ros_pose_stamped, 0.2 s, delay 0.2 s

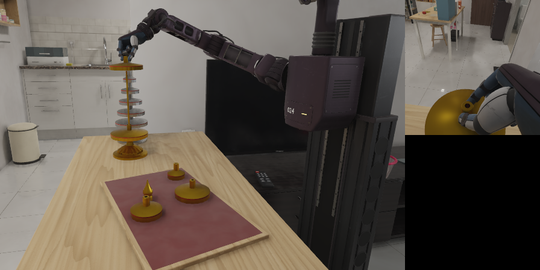R 587 -337 345, 23 53 -82, 92 -40 0, 5, tips 13 27 104, 13 51 105, 6 38 53, -8 35 48, -18 35 43. Base. Camera 764 722 372, -39 -88 -27, -92 40 2
pose: {position: {x: 0.5873, y: -0.3370, z: 0.3448}, orientation: {x: -0.798, y: -0.522, z: -0.252, w: 0.164}}
gripper: {position: 0.0046}
thumb: {thumb_x: 0.0125, thumb_y: 0.0270, thumb_z: 0.1041}
index: {index_x: 0.0130, index_y: 0.0506, index_z: 0.1054}
middle: {middle_x: 0.0058, middle_y: 0.0378, middle_z: 0.0528}
ring: {ring_x: -0.0083, ring_y: 0.0348, ring_z: 0.0477}
little: {little_x: -0.0184, little_y: 0.0349, little_z: 0.0434}
base: {forward: 0.0000, left: 0.0000, turn_left: 0.000}

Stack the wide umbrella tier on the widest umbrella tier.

pose: {position: {x: 0.5878, y: -0.3371, z: 0.3351}, orientation: {x: -0.798, y: -0.522, z: -0.252, w: 0.165}}
gripper: {position: 0.0000}
thumb: {thumb_x: 0.0134, thumb_y: 0.0352, thumb_z: 0.1018}
index: {index_x: 0.0148, index_y: 0.0424, index_z: 0.1020}
middle: {middle_x: 0.0058, middle_y: 0.0378, middle_z: 0.0527}
ring: {ring_x: -0.0083, ring_y: 0.0349, ring_z: 0.0475}
little: {little_x: -0.0179, little_y: 0.0341, little_z: 0.0441}
base: {forward: 0.0001, left: 0.0002, turn_left: 0.000}
